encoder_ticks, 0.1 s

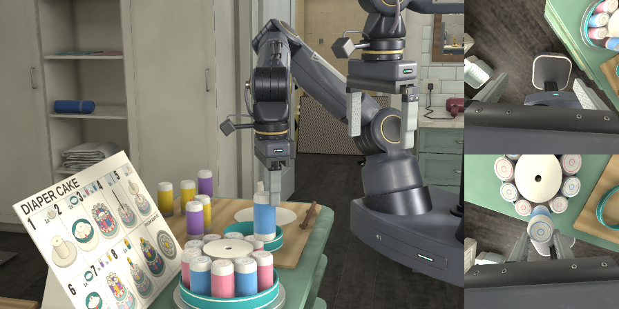R joints 13 41 53 94 -49 79 74, 459 -88 214, 0 0 -100, -35 -94 0, 39. L joints -23 13 -1 85 -18 90 24, 416 162 375, 0 0 -100, 0 -100 0, 110. Torso joints 577. Base. Camera 1102 884 576, -48 -85 -23, -87 50 -2
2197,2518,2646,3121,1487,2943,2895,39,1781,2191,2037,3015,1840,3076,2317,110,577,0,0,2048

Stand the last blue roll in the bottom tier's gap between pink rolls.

2198,2521,2642,3125,1484,2937,2897,31,1781,2191,2037,3015,1840,3076,2317,110,577,0,0,2048
